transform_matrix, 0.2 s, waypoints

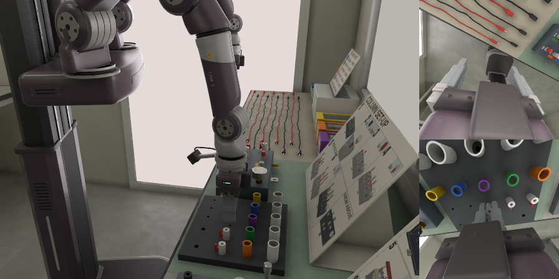R 379 -362 829, 1 -1 -100, -28 -96 1, 14. L 444 218 984, 0 0 -100, 0 -100 0, 94. Base. Camera 294 -1039 1297, 5 92 -38, 100 -6 -1
right matrix: 0.961 -0.278 0.009 0.379 -0.277 -0.961 -0.011 -0.362 0.011 0.008 -1.000 0.829; gripper: 0.014
left matrix: 1.000 0.000 -0.003 0.444 0.000 -1.000 0.001 0.218 -0.003 -0.001 -1.000 0.984; gripper: 0.094
base: 0.000 0.000 0.000

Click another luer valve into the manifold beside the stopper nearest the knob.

right matrix: 0.961 -0.278 0.004 0.386 -0.278 -0.961 -0.005 -0.337 0.006 0.004 -1.000 0.858; gripper: 0.000
left matrix: 1.000 0.000 -0.001 0.444 0.000 -1.000 -0.001 0.218 -0.001 0.001 -1.000 0.984
